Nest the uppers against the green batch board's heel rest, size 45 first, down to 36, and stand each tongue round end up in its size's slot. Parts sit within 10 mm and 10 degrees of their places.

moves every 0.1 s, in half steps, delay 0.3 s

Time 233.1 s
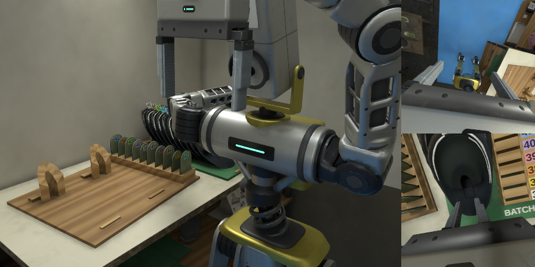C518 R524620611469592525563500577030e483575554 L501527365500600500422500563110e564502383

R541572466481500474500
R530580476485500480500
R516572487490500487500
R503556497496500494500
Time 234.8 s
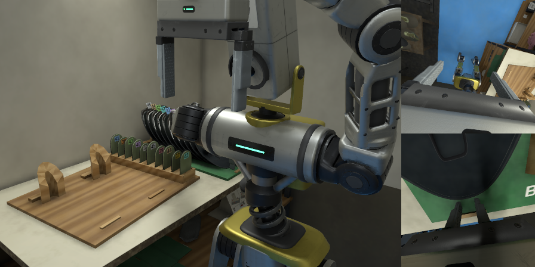C518 R540654598502600498563500578030e485588552 L501527365500600500422500563110e564502383

R493500506
R493500506
R492500508
R493500506
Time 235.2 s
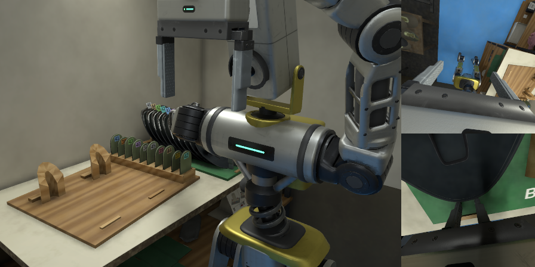C518 R539654599502600498563500578030e485588552 L501527365500600500422500563110e564502383

R494500504
hold
hold
hold
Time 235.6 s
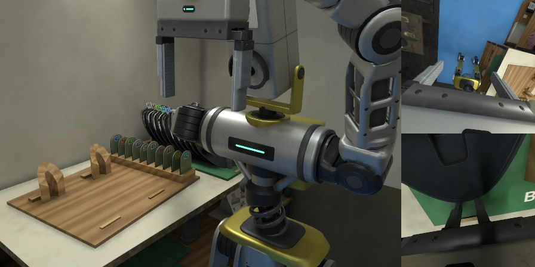C518 R537654600502600498563500578030e484587552 L501527365500600500422500563110e564502383

R501500498
hold
R503500499
R503500499
hold
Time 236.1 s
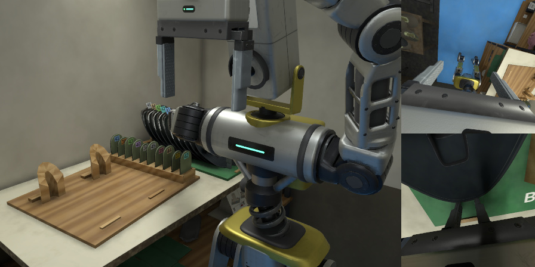C518 R537653600502600498563500578030e484587552 L501527365500600500422500563110e564502383

R503500499
R503500497
hold
R501500498
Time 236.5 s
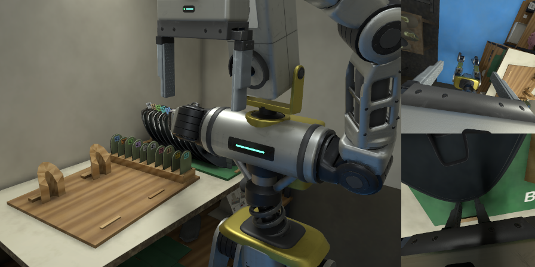C518 R537653600502600498563500578030e484587552 L501527365500600500422500563110e564502383

R503500497
R504500495
R504496495
R503476497
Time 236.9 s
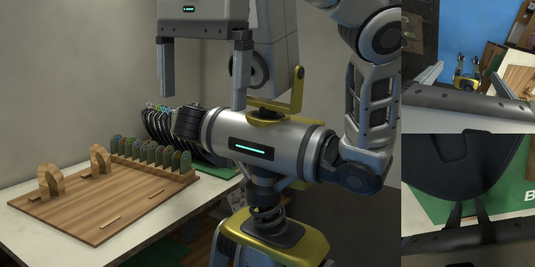C518 R538653600502600498563500578030e484587552 L501527365500600500422500563110e564502383

R502450501503500503500
R486428511509500510500
R470420524515500520500e494472504
R455422537519500526500
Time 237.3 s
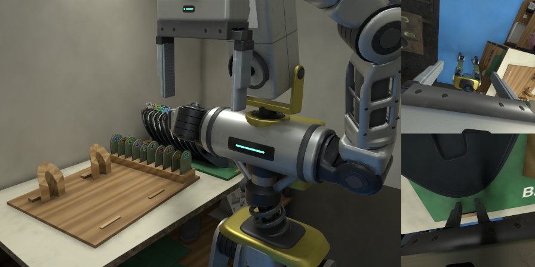C518 R539652599502600498563500578030e484587552 L501527365500600500422500563110e564502383

R446428544523500527500
R442432547524500530500
R442432547524500530522
R445432546524500530500
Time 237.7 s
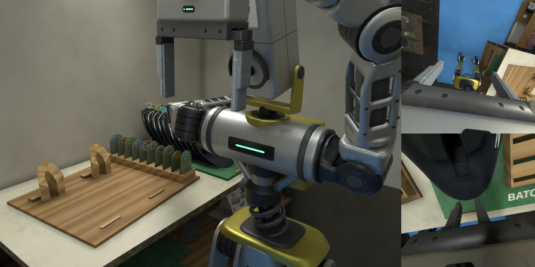C518 R531633605487599511563500578030e483581553 L501527365500600500422500563110e564502383

R443430545524500530500
R443430545526500531500
R442430547526500531500
R445430546524500530500
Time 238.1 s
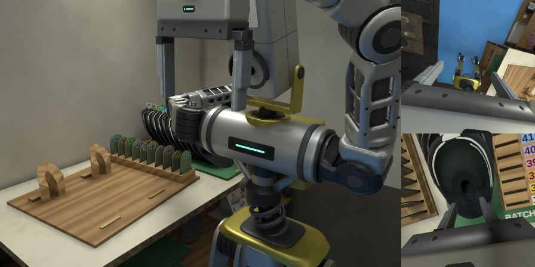C518 R519619615466590528563500577052e482574554 L501527365500600500422500563110e564502383

R447432542523500527500
R456444535520500524500
R466456527515500520500
R479470517510500513500
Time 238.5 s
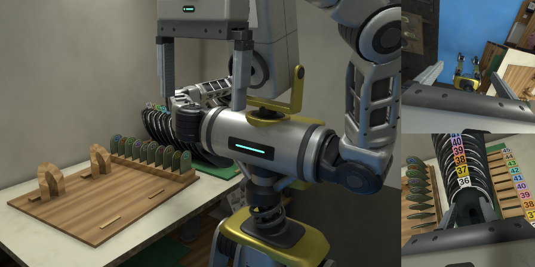C518 R507603625448574543563500577052e482569554 L501527365500600500422500563110e564502383

R489482510506500507500
R493492506503500503500
hold
hold
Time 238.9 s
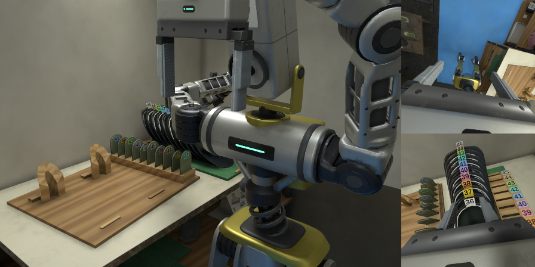C518 R500595630439563549563500578052e481566554 L501527365500600500422500563110e564502383

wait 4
R482504486496498494539
R463506471492498488500
R445510456487496484500
R434512447485496480500
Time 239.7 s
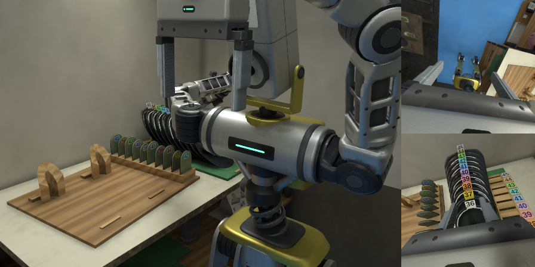C518 R500594630439562550563500578052e481566554 L501527365500600500422500563110e564502383

R425514441484496478500
R421516437482494477500
R421524437482494477500
R422534438482494477500
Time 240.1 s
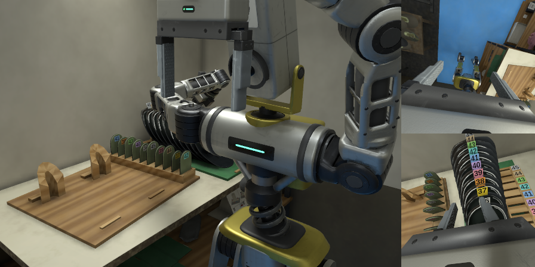C518 R489596622445572543561499579052e467566549 L501527365500600500422500563110e564502383

R426542439482494477500
R430550441482494477500
R434554445484496478500
R440554452486496481500
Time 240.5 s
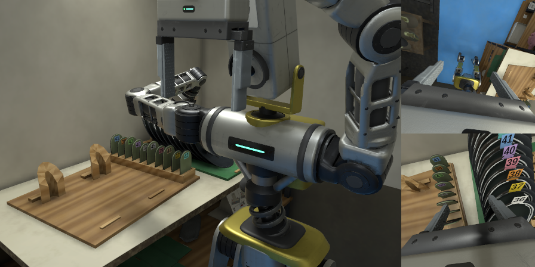C518 R472601608458585531558499581091e448568538 L501527365500600500422500563110e564502383

R454550465490496487500
R471542476493498491500
R486530487
R492520492496500498500
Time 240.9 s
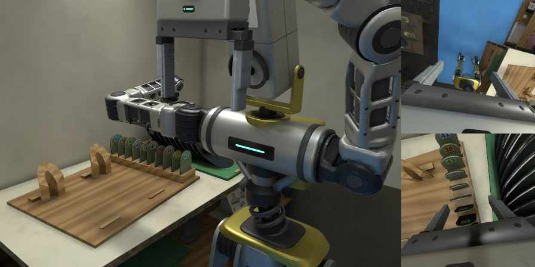C518 R458612596471594520555499583091e436568525 L501527365500600500422500563110e564502383

R497510497498500499500
R498504499
hold
hold
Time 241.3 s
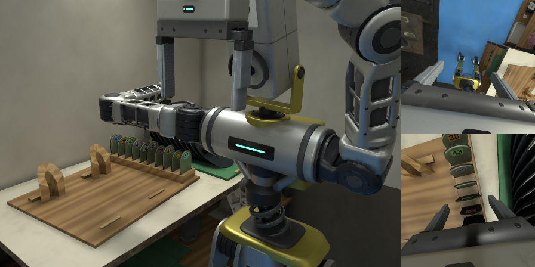C518 R454619593475595516555500584091e433568521 L501527365500600500422500563110e564502383

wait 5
R501500503
hold
hold
hold
R497522503
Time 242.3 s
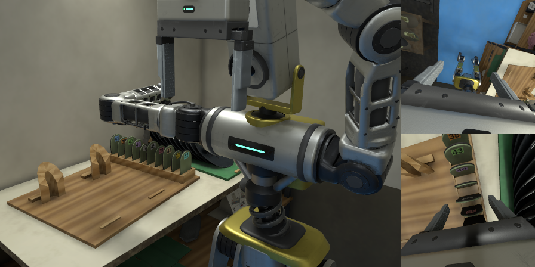C518 R454620593475596516554500584091e433568520 L501527365500600500422500563110e564502383

R491544505
R491550505
R494544504
R497532503
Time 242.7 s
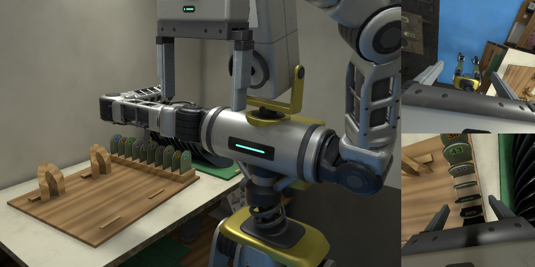C518 R453623593475596516554500584091e433568521 L501527365500600500422500563110e564502383

R497518503
R497508501
hold
hold
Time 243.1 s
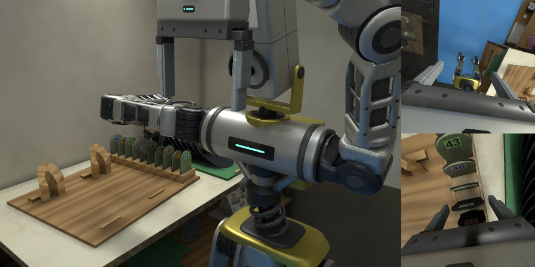C518 R452631594475596516554500584091e433568521 L501527365500600500422500563110e564502383

R500500500500498500460
R500500500500500500460
R500500500500500500460
R500500500500500500490
R500496500500500500490
